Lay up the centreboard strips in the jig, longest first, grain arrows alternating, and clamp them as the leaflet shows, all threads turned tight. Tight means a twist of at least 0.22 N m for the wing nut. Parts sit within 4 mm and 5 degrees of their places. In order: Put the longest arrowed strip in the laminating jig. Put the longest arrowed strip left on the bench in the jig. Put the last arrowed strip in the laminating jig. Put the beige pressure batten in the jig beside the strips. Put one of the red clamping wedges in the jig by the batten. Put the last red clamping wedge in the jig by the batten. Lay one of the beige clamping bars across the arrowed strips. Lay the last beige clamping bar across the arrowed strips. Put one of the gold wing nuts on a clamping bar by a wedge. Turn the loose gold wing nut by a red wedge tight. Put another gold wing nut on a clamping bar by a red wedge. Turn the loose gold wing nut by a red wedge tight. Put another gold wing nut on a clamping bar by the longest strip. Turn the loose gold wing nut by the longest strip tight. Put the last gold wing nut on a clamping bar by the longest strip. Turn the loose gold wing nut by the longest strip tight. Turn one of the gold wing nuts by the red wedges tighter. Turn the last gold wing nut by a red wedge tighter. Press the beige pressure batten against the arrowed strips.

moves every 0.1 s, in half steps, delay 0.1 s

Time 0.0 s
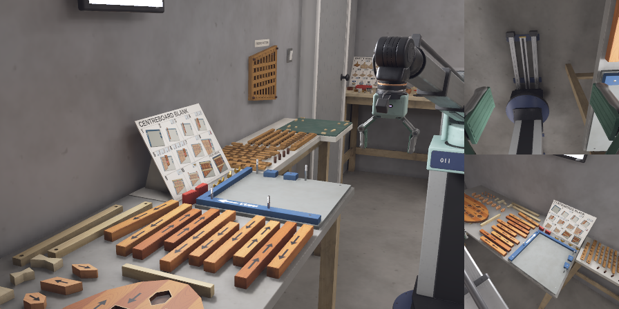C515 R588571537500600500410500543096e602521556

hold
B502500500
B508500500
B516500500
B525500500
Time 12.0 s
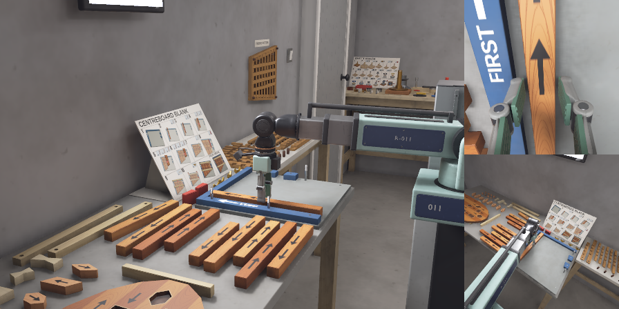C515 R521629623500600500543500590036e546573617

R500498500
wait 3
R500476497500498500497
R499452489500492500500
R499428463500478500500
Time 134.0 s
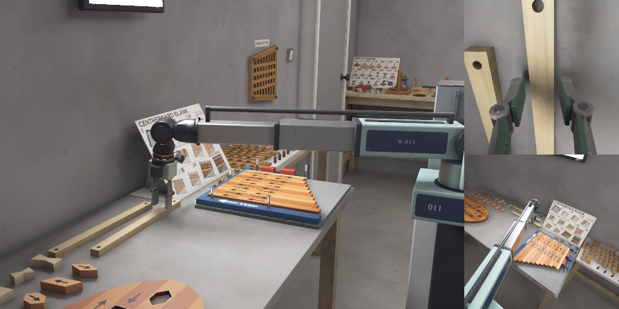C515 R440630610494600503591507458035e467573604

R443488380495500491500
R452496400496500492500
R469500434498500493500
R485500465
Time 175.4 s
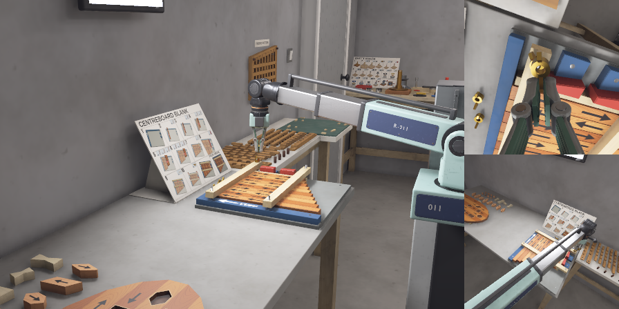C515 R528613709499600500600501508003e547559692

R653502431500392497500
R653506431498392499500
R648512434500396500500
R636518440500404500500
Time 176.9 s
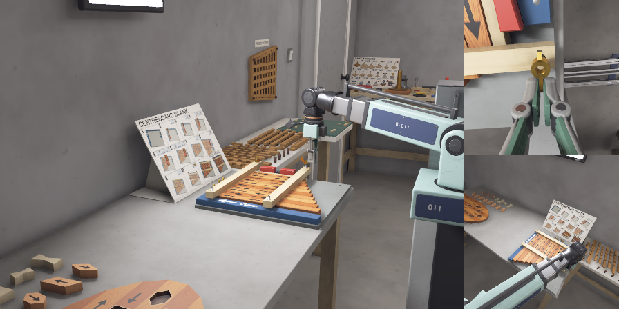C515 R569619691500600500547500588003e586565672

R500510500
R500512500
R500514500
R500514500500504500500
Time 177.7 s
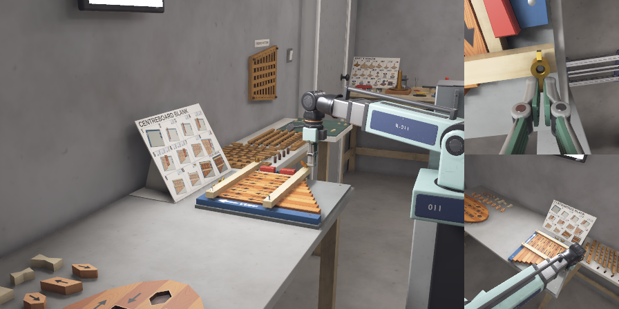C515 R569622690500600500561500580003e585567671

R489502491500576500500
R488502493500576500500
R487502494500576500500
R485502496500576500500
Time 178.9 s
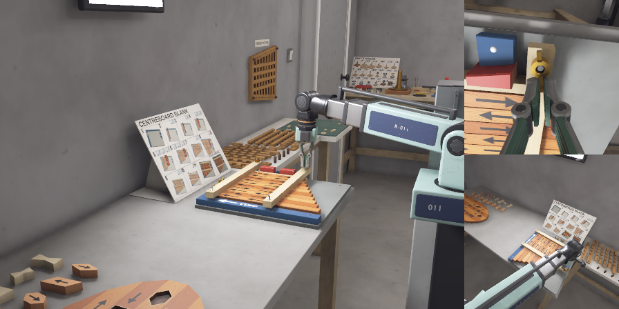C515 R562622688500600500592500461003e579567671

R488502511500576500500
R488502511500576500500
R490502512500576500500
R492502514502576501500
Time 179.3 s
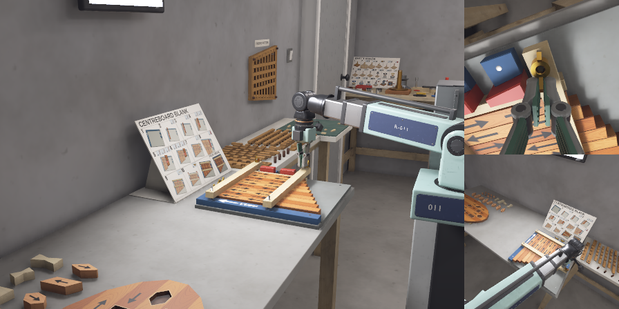C515 R560622690500600500566500425003e577567672

R493502515502576501500
R496502515502576501500
R497502516500576500500
R497502516500576500500
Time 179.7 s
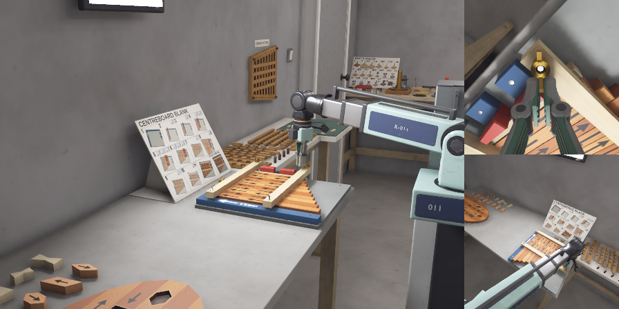C515 R559622692500600500527500404003e576567674

R500502516500574500500
R500502513500556500500
hold
hold
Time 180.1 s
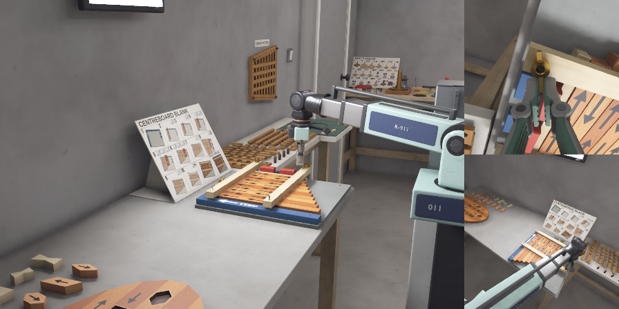C515 R558622694500600500489500401003e576567676

hold
hold
R502502501500500500510
R502502501500500500507
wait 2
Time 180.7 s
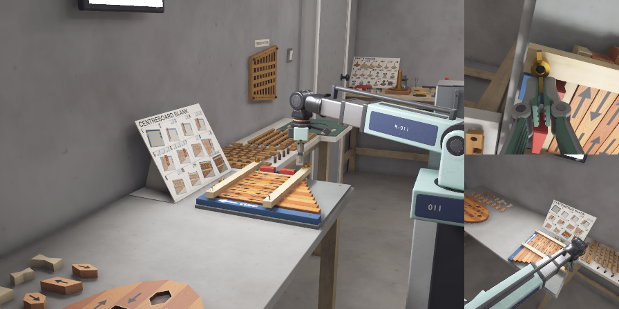C515 R558622694500600500486500401003e576567676

hold
hold
R500500500
R500486500
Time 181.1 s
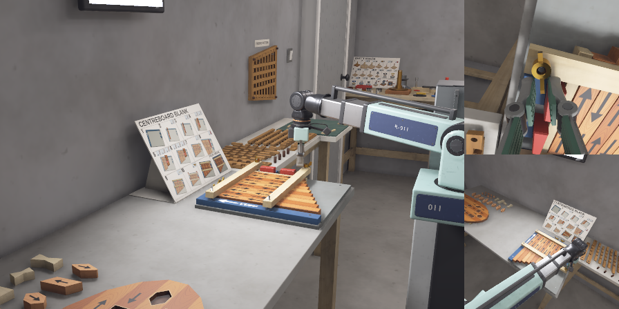C515 R559622694500600500486500401013e576567677

R502468501500502500500
R525462510501536498500
R554470523501574498500
R555484524500578500500
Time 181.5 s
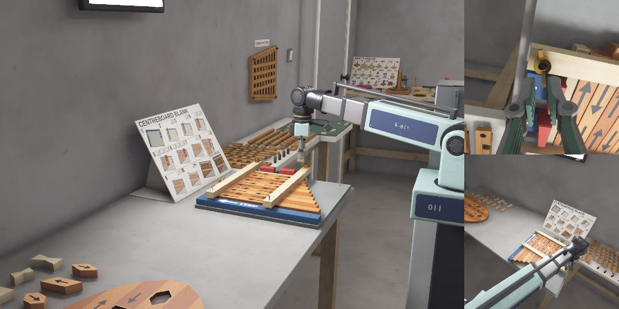C515 R562617696500600500469500405013e579563677

hold
R512498504500520500500
hold
hold
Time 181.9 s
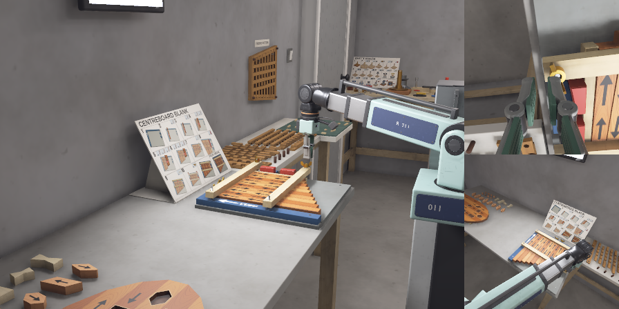C515 R566616698500600500449500414013e583562679

hold
R500500500500500500487
hold
hold
hold
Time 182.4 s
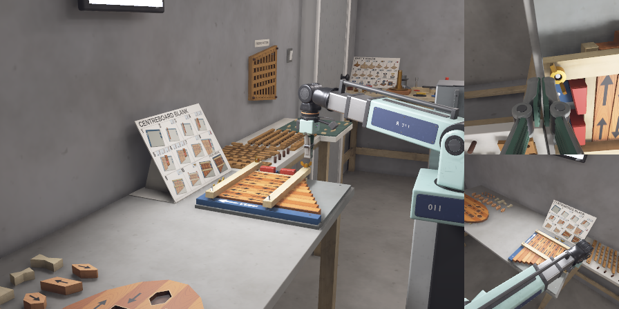C515 R567616698500600500449500414000e583562679

R502506501
R503520505
R504534508
R505538507
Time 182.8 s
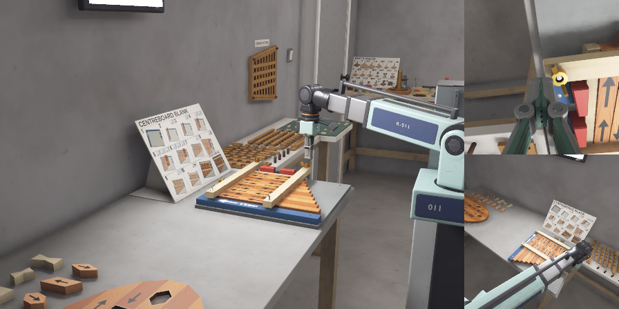C515 R567619698500600500449500414000e583565679

R510530498
R527518483
R532508467
R516502454
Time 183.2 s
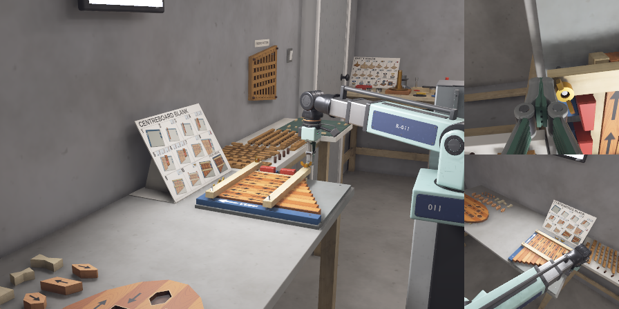C515 R570623696500600500449500414000e586568677

R490500446
R470500442
R459500449
R448500479
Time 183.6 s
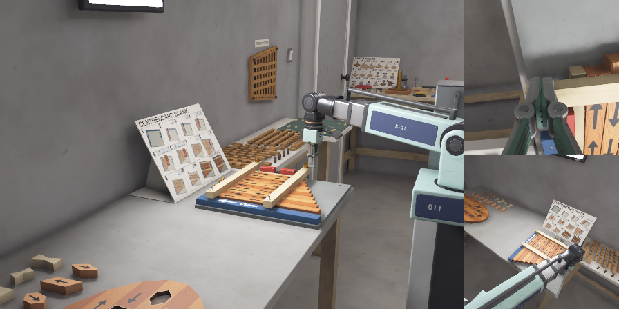C515 R567623687500600500449500414000e585568669

R443500510
R440500534
R448500543
R477500551
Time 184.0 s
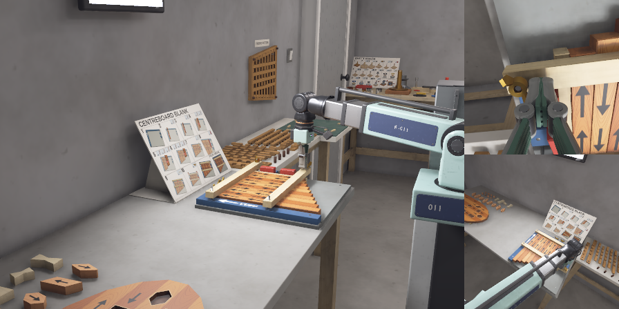C515 R558623690500600500449500414000e576568673

R509500556
R532500559
R542500549
R552500521
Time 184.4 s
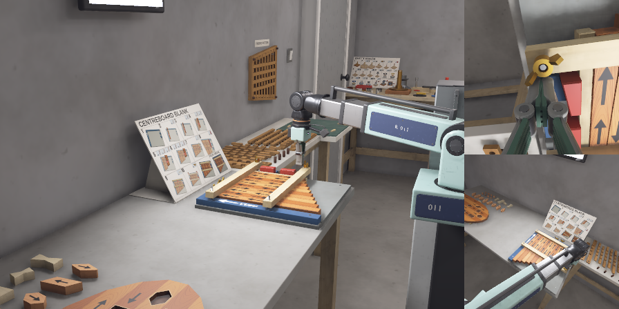C515 R561623700500600500449500414000e578568681

R557500490
R560500466
R551500456
R523500449
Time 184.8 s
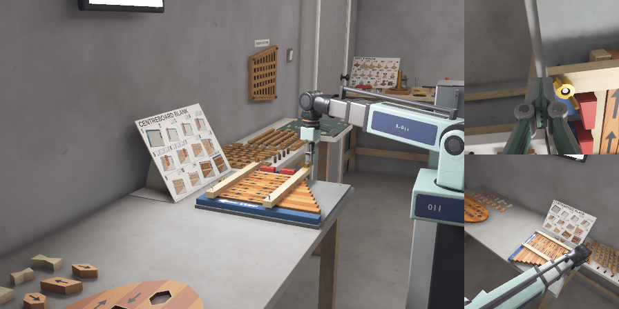C515 R570623696500600500449500414000e586568677

R491500444
R470500442
R458500451
R448500479
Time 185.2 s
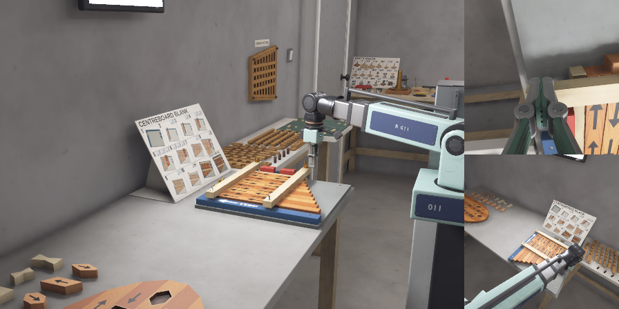C515 R567623687500600500449500414000e585568669

R443500510
R440500534
R448500543
R477500551
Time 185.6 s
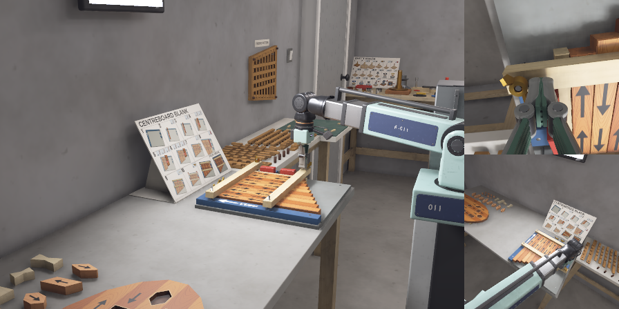C515 R558623690500600500449500414000e576568673

R509500556
R532500559
R542500549
R551500520
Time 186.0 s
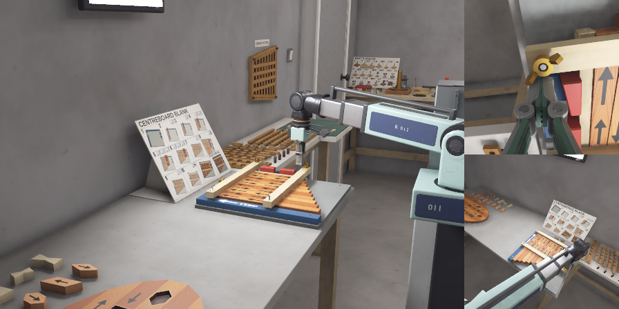C515 R561623700500600500449500414000e578568681

R557500490
R560500466
R552500457
R524500448
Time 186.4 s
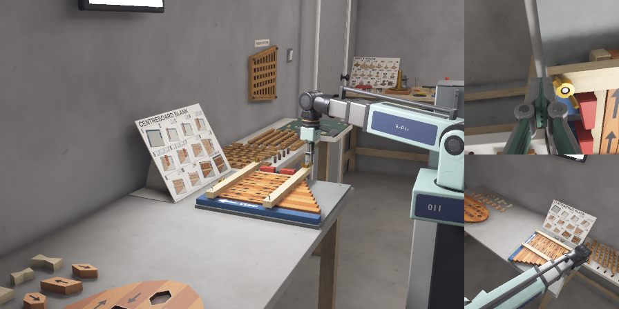C515 R570623696500600500449500414000e586568677

R491500444
R468500441
R458500451
R448500479
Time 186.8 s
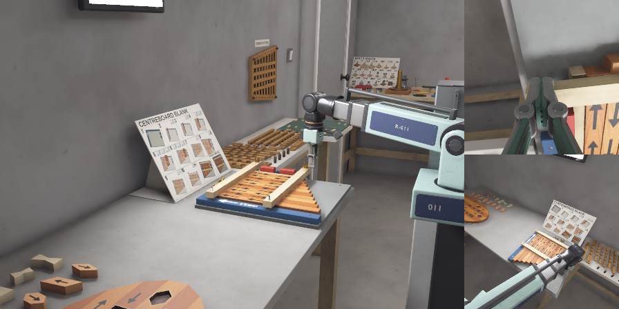C515 R567623687500600500449500414000e585568669

R443500510
R440500534
R449500544
R477500551
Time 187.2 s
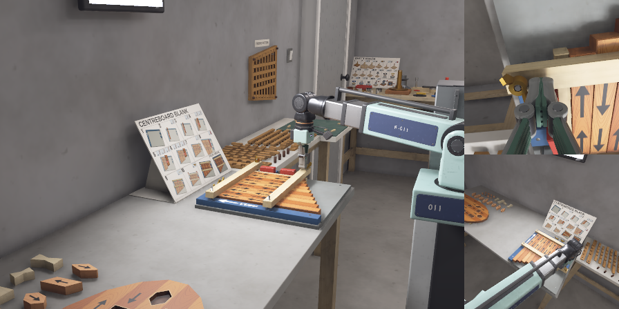C515 R558623690500600500449500414000e576568673

R509500556
R532500559
R542500549
R552500521
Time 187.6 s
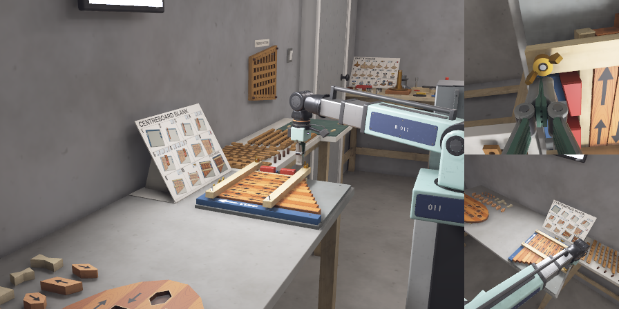C515 R561623700500600500449500414000e578568681

R557498490
R560498466
R552500457
R523500449
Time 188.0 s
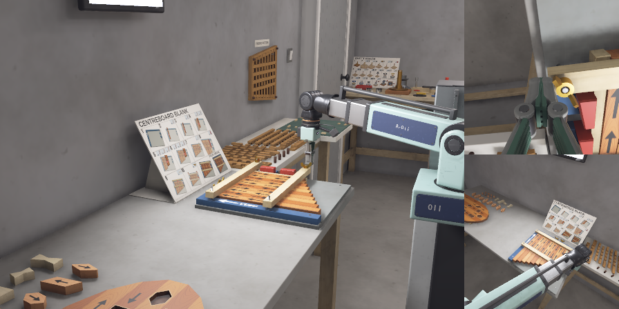C515 R570623696500600500449500414000e586568677

R490500446
R468500441
R458500451
R448500479
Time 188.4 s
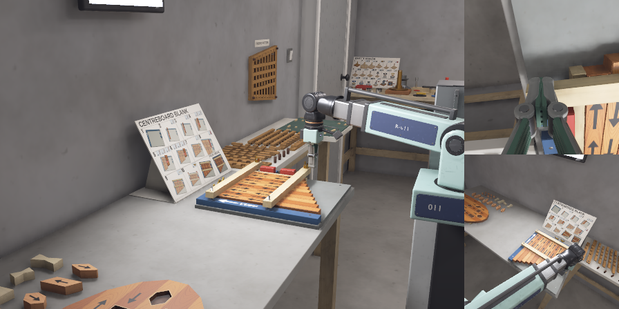C515 R567623687500600500449500414000e585568669

R443500510
R440500534
R444492534
R460474524
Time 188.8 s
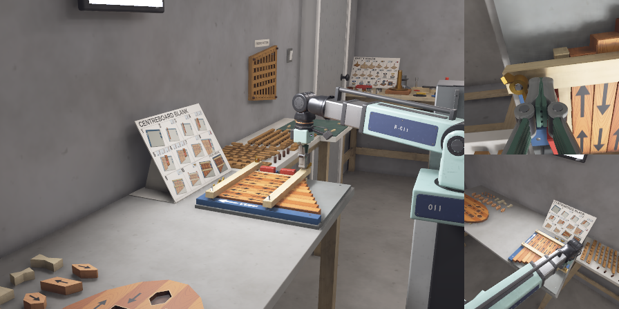C515 R558623690500600500449500414000e576568673

R481460511
R493460502
R499472502
R500484500
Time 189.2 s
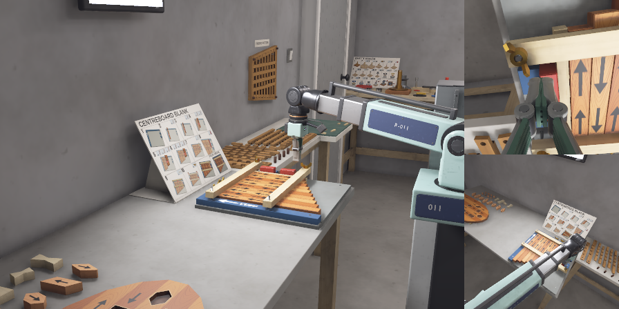C515 R555617691500600500449500414000e573563674

hold
R500498500
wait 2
R482502501500490500528
R458504502500478500500
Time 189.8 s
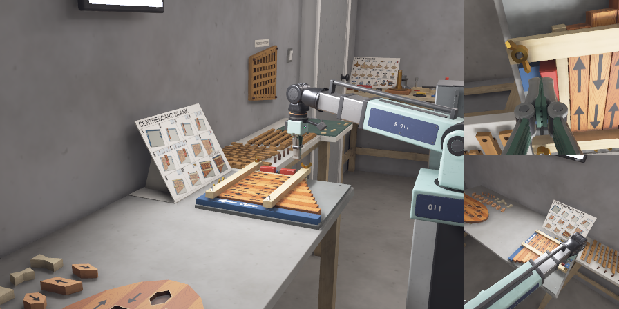C515 R555616691500600500449500414000e573562674

R422506501500458500500
R391508502500444500500
R368508501500430500500
R355510501500424500500
